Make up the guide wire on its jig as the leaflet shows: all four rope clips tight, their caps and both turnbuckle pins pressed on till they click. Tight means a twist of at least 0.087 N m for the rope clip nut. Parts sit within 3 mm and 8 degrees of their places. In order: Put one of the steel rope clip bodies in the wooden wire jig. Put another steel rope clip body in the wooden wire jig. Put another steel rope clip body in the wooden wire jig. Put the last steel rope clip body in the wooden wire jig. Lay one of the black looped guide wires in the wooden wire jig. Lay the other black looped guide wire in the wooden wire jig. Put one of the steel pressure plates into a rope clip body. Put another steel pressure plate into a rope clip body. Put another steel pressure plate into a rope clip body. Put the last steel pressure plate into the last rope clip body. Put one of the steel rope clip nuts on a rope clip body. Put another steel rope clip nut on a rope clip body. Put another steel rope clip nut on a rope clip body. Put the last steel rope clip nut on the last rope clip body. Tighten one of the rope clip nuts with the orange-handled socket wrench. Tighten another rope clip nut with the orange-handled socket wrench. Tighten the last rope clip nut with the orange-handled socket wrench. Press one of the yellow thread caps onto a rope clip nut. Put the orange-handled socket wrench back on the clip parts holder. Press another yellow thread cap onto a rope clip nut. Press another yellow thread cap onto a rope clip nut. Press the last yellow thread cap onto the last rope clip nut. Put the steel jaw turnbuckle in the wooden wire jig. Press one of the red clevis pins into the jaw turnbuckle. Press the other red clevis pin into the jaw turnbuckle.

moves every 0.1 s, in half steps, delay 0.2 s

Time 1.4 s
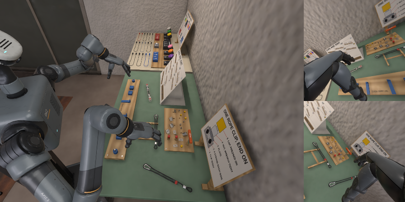C543 R492632329500600500595500532096t517487622i529606624m506607625r482607621e442654272 L453624434500600500405500468096t517513622i529394623m506393625r482393621e386634482

hold
R500498500 L500498500
R500490500e500490500 L500490500e500490500
R500480500e500480500 L500480500e500480500
R500472500e498472499 L500472500e500472500
R498464499e500466500 L498466499e500466500
R498456499e502458501 L500456500e502458501
R500448500e506452502 L500448500e504452501
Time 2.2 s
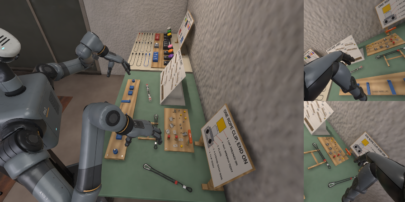C543 R492628329500600500595500532096t517487622i529606624m506607625r482607621e442650272 L453621434500600500405500468096t517513622i529394623m506393625r482393621e386630482

R500450500e506454502 L500450500e503454499
R500458500e502460501 L500458500e501460498
R500460500e500460500 L500460500e500460500
R500460500e500460500 L498460499e500460500
R500462500e498460499 L497460501e500462500
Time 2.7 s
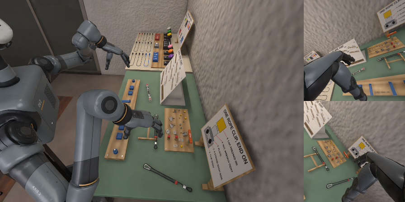C543 R492614329500600500595500532096t517487622i529606624m506607625r482607621e443636272 L453607434500600500405500468096t517513622i529394623m506393625r482393621e387616482

R499460502e500460500 L500460500e500460500
R499460502e500460500 L500460500e500460500
R500462500e498462499 L500462500e497460501
R500460500e500460500 L500460500e500460500
R498458499e500460500 L500460500e500460500
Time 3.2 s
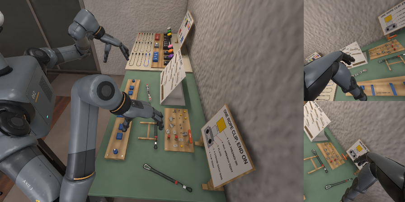C543 R492605329500600500595500532096t517487622i529606624m506607625r482607621e443628272 L453597434500600500405500468096t517513622i529394623m506393625r482393621e387608482

R498460499e500460500 L500460500e500460500
R500462500e498462499 L500462500e500462500
R500460500e500460500 L500460500e500460500
R500460500e500460500 L500460500e500460500
R500462500e498462499 L500462500e497462501
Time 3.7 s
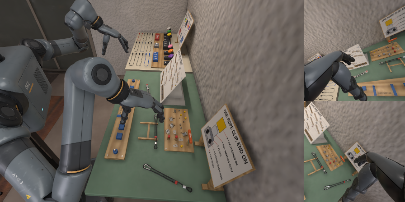C543 R492593329500600500595500532096t517487622i529606624m506607625r482607621e443615272 L453585434500600500405500468096t517513622i529394623m506393625r482393621e387595482

R500462500e497462501 L498462499e498462499
R500458500e500458500 L498458499e500458500
R500458500e500458500 L499458502e500458500
R500460500e500460500 L499458502e500460500
R500458500e500458500 L500458500e500458500
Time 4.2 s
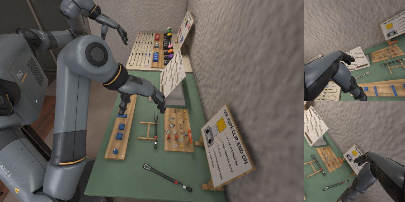C543 R492582329500600500595500532096t517487622i529606623m506607625r482607621e443604272 L453574434500600500405500468096t517513622i529394623m506393625r482393621e386584482

R500458500e500458500 L500458500e500458500
R498458499e500458500 L500458500e500458500
R498462499e498462499 L500462500e497462501
R500468500e494466498 L500470500e494464501
R500478500e492474497 L500480500e494474501
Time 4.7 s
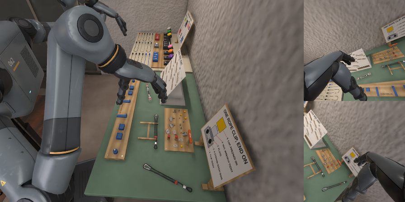C543 R492572329500600500595500532096t517487622i529606624m506607625r482607621e443595272 L453564434500600500405500468096t517513622i529394623m506393625r482393621e387575482

R500488500e496486499 L500488500e497486501
hold
hold
hold
hold
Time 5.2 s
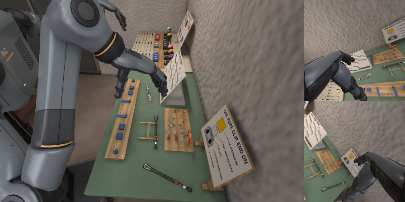C543 R492567329500600500595500532096t517487622i529606623m506607625r482607621e442589272 L453559434500600500405500468096t517513622i529394623m506393625r482393621e386569482

hold
B501500502
B503500509
B507500521
R502500504 L501500503 B511500534
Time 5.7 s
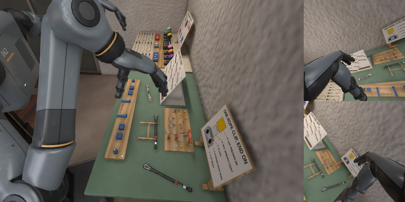C543 R493567330500600500594500533096t517487622i529606623m506607625r482607621e443589273 L453559435500600500406500467096t517513622i529394623m506393625r482393621e385569482

B515501545
R503500509 L502502508 B518501554
B520501562
B523502568
R497500501 L497500501 B525502573
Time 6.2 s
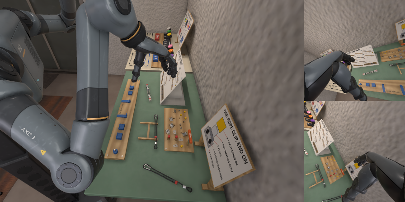C543 R502567354500600500589500546096t517487622i529606624m506607625r482607621e459589287 L447559452500600500412500453096t517513622i529394623m506393625r482393621e375569487

B526502576
B526502577
B526502578
B526502576
R497498501 B525502573
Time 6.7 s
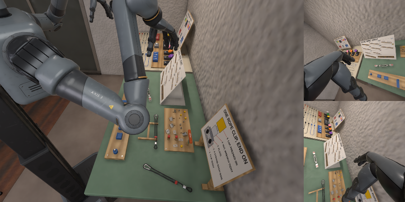C543 R510567402500600500572500569096t517487622i529606623m506607625r482607621e486589324 L429559480500600500428500430096t517513622i529394623m506393625r482393621e350569493

B523502568
B521501560
L499498497 B518501552
R501498496 B514501543
R500498493 B511501533
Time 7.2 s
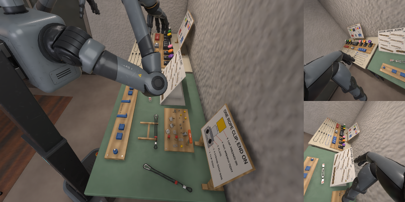C543 R504567448500600500551500586096t517487622i529606623m506607625r482607621e503589371 L405560501500600500450500414096t517513622i529394623m506393625r482393621e323569492

B507501521
L501498496
R502500494 L503498495 B502500496
B503500483
R504500498 B506500469
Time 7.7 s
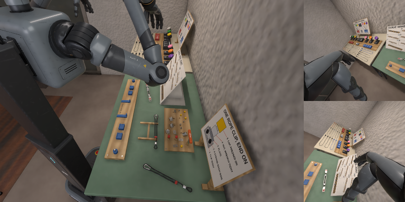C543 R500567458500600500545500589096t517487622i529606623m506607625r482607621e505589382 L398559505500600500456500410096t517513622i529394623m506393625r482393621e317569491

L506502502 B508500455
R506502502 B510500443
R506502499 L506500502 B511500434
R503500495 B513500428
B514499424
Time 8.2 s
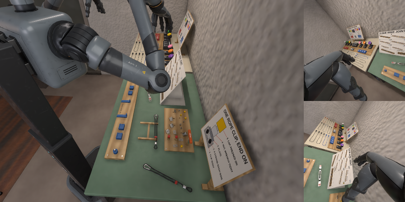C543 R514567441500600500559500581096t517487622i529606623m506607625r482607621e506589365 L422559505500600500441500419096t517513622i529394623m506393625r482393621e339569505

B514499421
B513499424
B512499430
B511499437
B510500446
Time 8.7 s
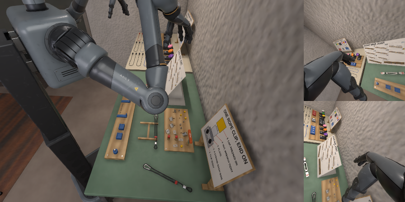C543 R530567409500600500579500562096t517487622i529606623m506607625r482607621e500589339 L458559496500600500421500438096t517513622i529394623m506393625r482393621e378569518

B508500459
R496498502 B505500472
R497498505 L496500502 B503500486
R497498505 L493500503 B501500494
B499500492
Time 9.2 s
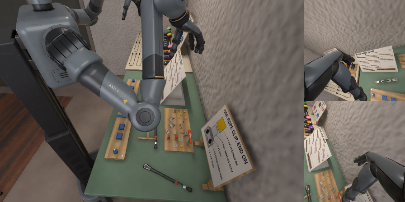C543 R534567392500600500587500550096t517487622i529606623m506607625r482607621e495589326 L475559487500600500414500450096t517513622i529394623m506393625r482393621e399569521

B499500482
B499500470
R502502494 B498500460
R503502492 L506500494 B497500452
B497500445
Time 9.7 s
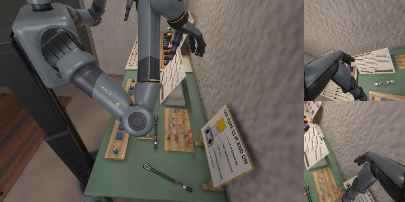C543 R532567384500600500590500544096t517487622i529606623m506607625r482607621e491589321 L479559483500600500411500455096t517513622i529394623m506393625r482393621e404569520

B497500438
L497498501 B497500433
B496500427
B496500424
R499500497 B496500420
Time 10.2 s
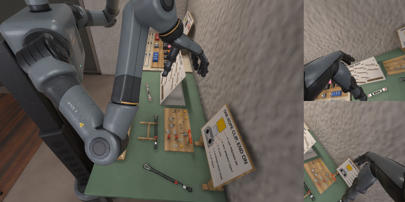C543 R524567348500600500598500521096t517487622i529606623m506607625r482607621e466589297 L497559457500600500402500479096t517513622i529394623m506393625r482393621e436569512

L499500497 B496500418
B496501418
B496501418
B496501420
B497501423
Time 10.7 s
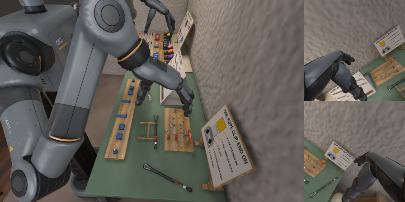C543 R502567310500600500600500490096t517487622i529606623m506607625r482607621e432589279 L510559422500600500400500510096t517513622i529394623m506393625r482393621e468569493

B497501428
B497501433
B497501439
B497501447
B498500455
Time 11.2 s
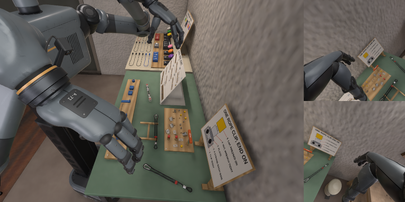C543 R474567283500600500593500464096t517487622i529606623m506607625r482607621e399589272 L511559389500600500406500535096t517513622i529394623m506393625r482393621e490569469

L499498504 B498500463
R503500502 B499500471
R503500502 B499500481
B500500491
R503498502 L502502504
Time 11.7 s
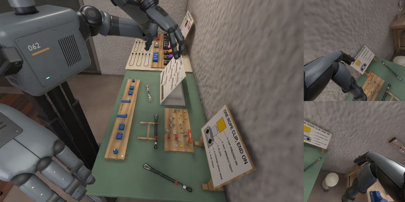C543 R459567274500600500588500453096t517487622i529606623m506607625r482607621e382589272 L509559374500600500412500547096t517513622i529394623m506393625r482393621e498569456

hold
L501500503
hold
hold
hold
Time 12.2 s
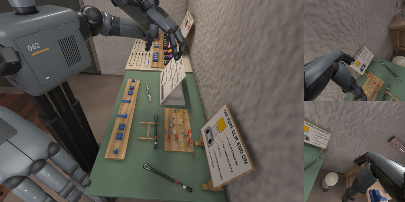C543 R459567274500600500588500452096t517487622i529606623m506607625r482607621e382589272 L509559374500600500412500548096t517513622i529394623m506393625r482393621e498569456

Lm500502500
Lm500519499r501511501
Lm500544486r504542495
Li500501500m500555464r505563468
Lm500542457r504552450
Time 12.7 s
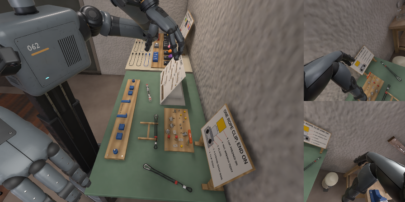C543 R459567274500600500588500452096t517487622i529606623m506607625r482607621e382589272 L509559374500600500412500548096t517513622i529394623m506405624r483400622e498569456

Lm500519469r501525456
hold
Lm500502493r500501493
Li500501501m500500495r500499495
L502498501t500494502i499511502
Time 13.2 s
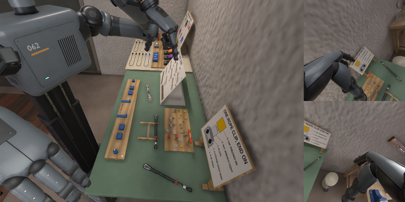C543 R458567274500600500588500452096t517487622i529606623m506607625r482607621e382589272 L509559374500600500412500548071t517513622i529395624m506456579r487461571e498569456

L503496502t500489502i498517500e499488512
L507520507500498500500t500488502i499514499e488480540
L511560512500496500500t500489499i499510492e473496561
L514590515500496500500t500491494i500510486e464536553
L516604516500494500500t500490490i499510486e458602512
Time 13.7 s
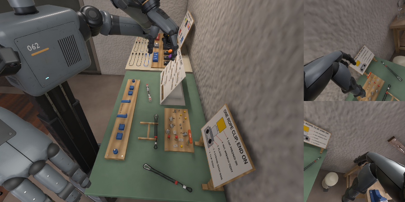C543 R458567273500600500588500452096t517487622i529606623m506607625r482607621e382589272 L510565375500600500411500546049t517500624i527413623m506456575r487460567e495567463

L517608514498494499500t500488485i499510491e447622496
L517610511500494500500t500489488i499510497e443588517
L517606511500494500500t500490493i499511500
L514606515500492500500t500490498i499512500
L513606516501492498500t500488500i500505500
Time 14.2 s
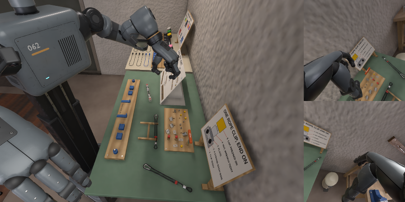C543 R459567273500600500588500452096t517487622i529606623m506607625r482607621e382589272 L515590378499600500409500542025t517484608i526429609m506456575r487460567e485587466

L516608516499494497500i500504500
L517606514498494499500t500493500i500502500
L517608511500494500500t500504499i500503499
L517608511500494500500t500498497i499509496m500500498r500500498
L515606513498494499500t500499500i500500501m500501500r500500501
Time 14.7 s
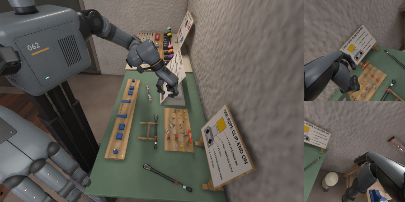C543 R459567274500600500588500452096t517487622i529606623m506607625r482607621e382589272 L519619382500600500407500537007t517470608i525438609m506456575r487460567e472594476

L514606515498494499500i500498501r500500501e472518505
L514606515500494500500t500499501i500496502m500500501r500500501
L515606513500494500500t500499500
L517608511498494499500t500499500
L517604511498494499500
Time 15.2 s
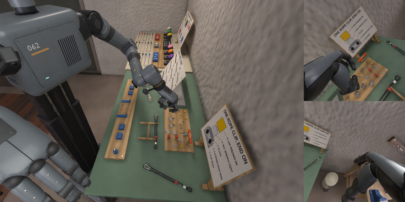C543 R458567274500600500588500452096t517487622i529606623m506607625r482607621e382589272 L524651386499600500405500531005t517469608i525439609m506456575r487460567e463601477

L514598512498494499500e485524483
L512584511498494499500e489520481
L510570510500494500500e491518482
L507556507
L505540503
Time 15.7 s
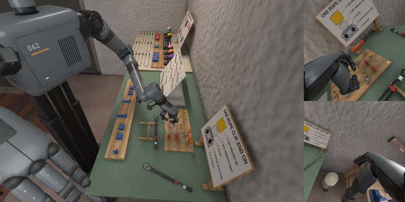C543 R459566274500600500588500452096t517487622i529606623m506607625r482607621e382589272 L527674388500600499404500526005t517469608i525439609m506456575r487460567e459606473

L504522501499498497500
L502508501
hold
hold
hold
